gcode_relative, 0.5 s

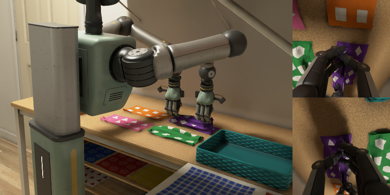R 582 -149 841, 11 2 -99, -98 -13 -11, 0, tips 0 -7 143, 23 2 144, 0 11 147, -23 2 144. L 552 22 829, 11 2 -99, 98 13 12, 0, tips 0 7 144, 23 1 144, 0 -11 148, -23 2 144. Base. Camera -649 -1022 1373, 66 69 -28, 73 -69 3

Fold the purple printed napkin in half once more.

T1 G91 G1 X26.3 Y3.1 Z-18.0 A-0.1 B-1.3 C0.7 S0.0
T2 G91 G1 X22.1 Y2.9 Z-10.9 A0.3 B-1.2 C0.6 S0.0
